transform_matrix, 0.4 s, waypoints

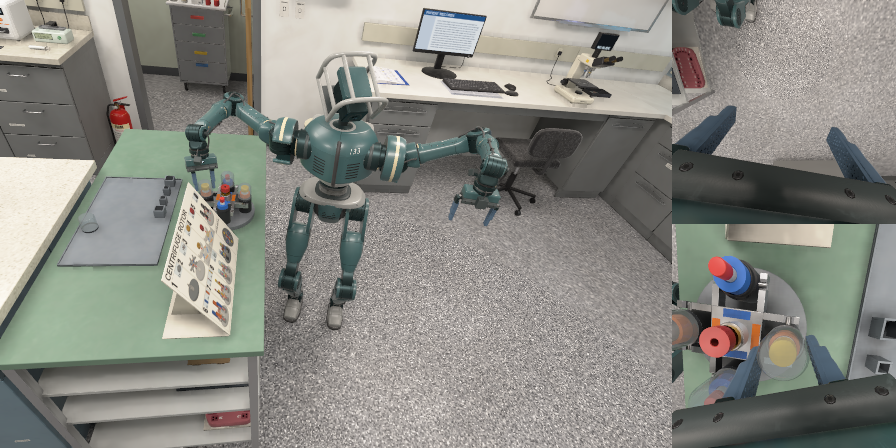R 200 -490 129, 20 13 -97, 52 -85 -1, 52. L 335 473 285, 0 0 -100, 0 100 0, 110. Base. Camera 1343 24 1034, -76 1 -65, -10 99 13
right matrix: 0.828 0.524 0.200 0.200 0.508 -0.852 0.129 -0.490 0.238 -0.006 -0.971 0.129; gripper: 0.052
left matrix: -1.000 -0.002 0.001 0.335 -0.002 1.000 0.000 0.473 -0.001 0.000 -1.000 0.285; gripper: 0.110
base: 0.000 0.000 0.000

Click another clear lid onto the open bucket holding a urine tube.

right matrix: 0.828 0.524 0.200 0.200 0.508 -0.852 0.128 -0.490 0.237 -0.005 -0.971 0.115; gripper: 0.043
left matrix: -1.000 -0.002 0.001 0.335 -0.002 1.000 0.000 0.473 -0.001 0.000 -1.000 0.284
